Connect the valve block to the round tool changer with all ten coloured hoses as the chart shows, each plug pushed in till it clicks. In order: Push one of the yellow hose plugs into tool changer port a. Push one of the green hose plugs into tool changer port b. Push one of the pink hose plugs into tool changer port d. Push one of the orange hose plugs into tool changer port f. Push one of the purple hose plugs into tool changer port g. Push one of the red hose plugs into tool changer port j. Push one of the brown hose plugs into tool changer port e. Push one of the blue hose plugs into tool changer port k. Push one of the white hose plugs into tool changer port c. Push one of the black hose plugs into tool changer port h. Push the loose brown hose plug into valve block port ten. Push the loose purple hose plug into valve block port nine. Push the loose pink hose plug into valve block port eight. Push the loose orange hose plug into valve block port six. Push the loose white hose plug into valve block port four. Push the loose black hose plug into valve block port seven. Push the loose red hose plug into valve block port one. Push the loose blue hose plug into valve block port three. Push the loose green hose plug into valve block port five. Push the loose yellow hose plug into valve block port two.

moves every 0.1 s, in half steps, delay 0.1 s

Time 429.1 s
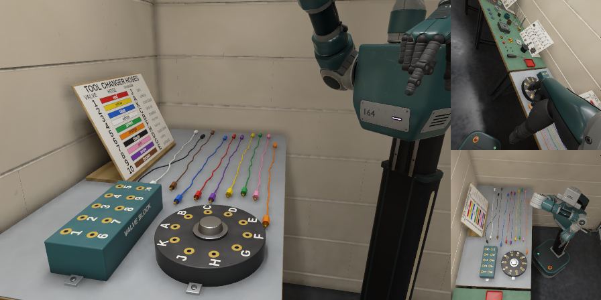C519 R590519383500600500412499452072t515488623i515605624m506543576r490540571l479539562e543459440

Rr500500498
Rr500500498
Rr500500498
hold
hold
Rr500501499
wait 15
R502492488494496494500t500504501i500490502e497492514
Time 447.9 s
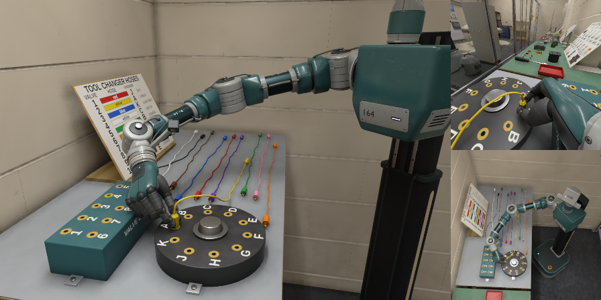C519 R472589389553581477483483403000t521537623i517559625m507545563r490543556l478542551e503539481

R504512500t498516494i502482493
R504502500502498501500t499500500i500499500
R504500500t500499500i500501500
R503498504t500501500i501500500
R495476509t500500499i500500499
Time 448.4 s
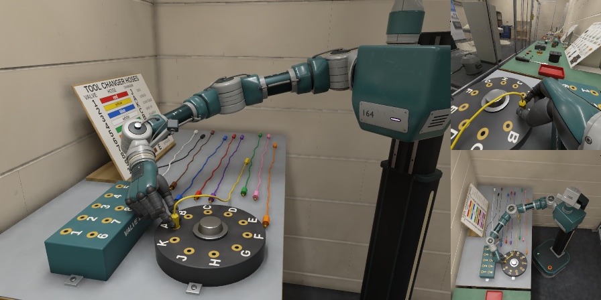C519 R472589389553582478484484403003t521535624i516561626m507545563r490543556l478542551e503539481

R489454517t500499500i500500499
R490444527502494508500t498493500i499505499m500499503r500499502l500499501
R498448533503486515500t496493501m500497504r501497503l501498505
R508456532504478523500t495494501m500498507r500499505l500499503
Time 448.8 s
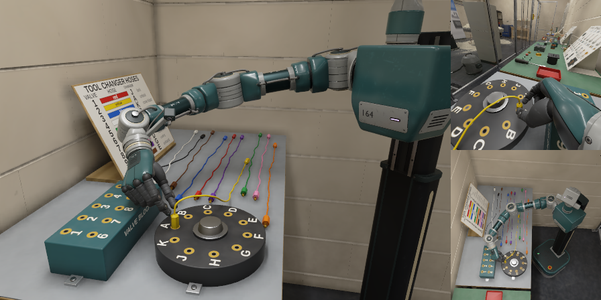C519 R469581392552583479486484402006t521533623i516563625m507544563r490543556l478542551e502535484

R516466529505476525500i499501500m500500506r500499503l501499505
R521472528504474527500t498498500m500501506r500500502l501499504
R524476531501474528500t499499500m500500502r500500502
R527480535499474527500t499499500m499500502r500500502l500499502
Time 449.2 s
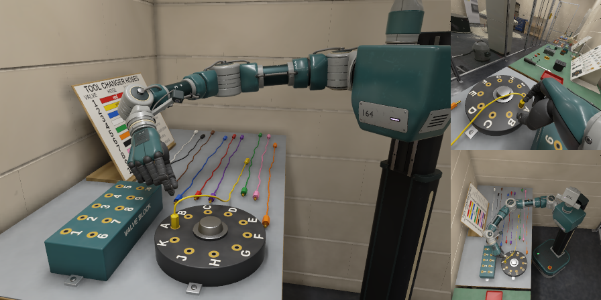C519 R472573400536593491509487401013t516527624i515568625m507543572r490541561l479540558e502526492

R530482537499474527500m499501502r500500502
R535484537497474526500m500501502r500500502l500500501
R538486539496474525500r500500502
R539490542495476527500r500500502
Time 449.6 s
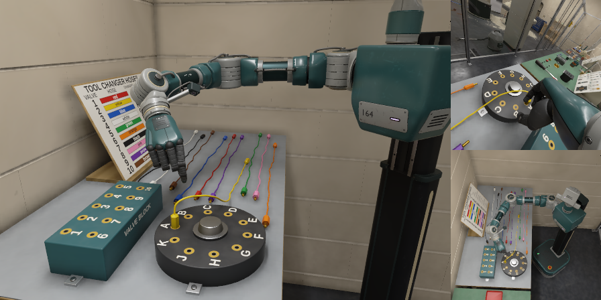C519 R476570408520598494528489405014t516526624i515568625m506543573r490541564l478539559e503523500

R539492542493476526500r500500502
R541496543491474525500
R542498544491474525500
R544500544489474524500
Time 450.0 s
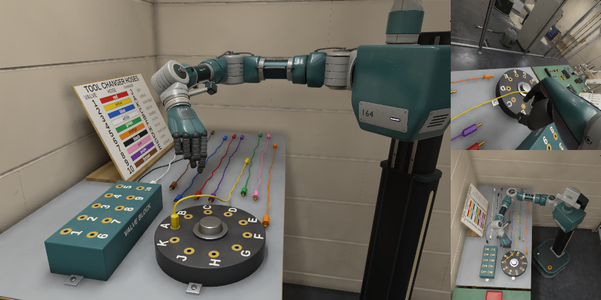C519 R485569418499599490549492413014t516526624i515568625m507543574r490541566l478539559e509522516

R544502544488474523500
R543506542486474522500
R543508542486476522500e536498559
R543510542484476521500
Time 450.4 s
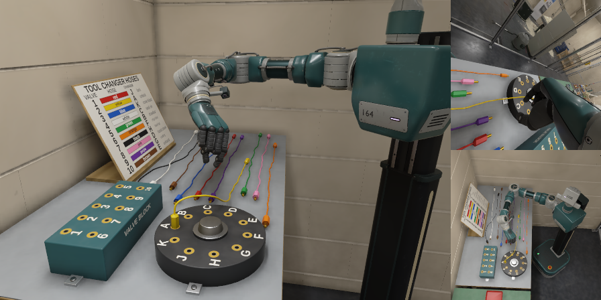C519 R493570428484596479566495425014t516526624i515568625m507543574r490541566l478539559e516523530

R543512542482474520500
R541516543482474520500
R538516539481476519500
R537518536479476518500
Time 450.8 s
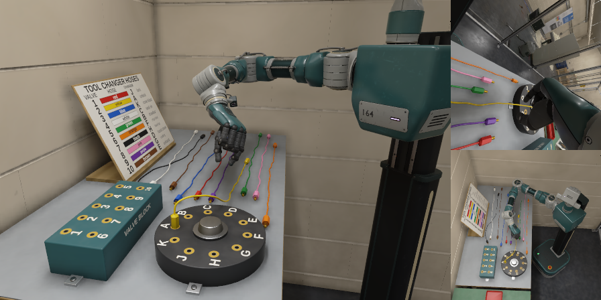C519 R500572435475590465578498438014t516526624i515568625m507543574r490541566l478539559e523523539

R535522535479474518500
R532524533478474515500
R528524529476474514500
R524526527476474514500
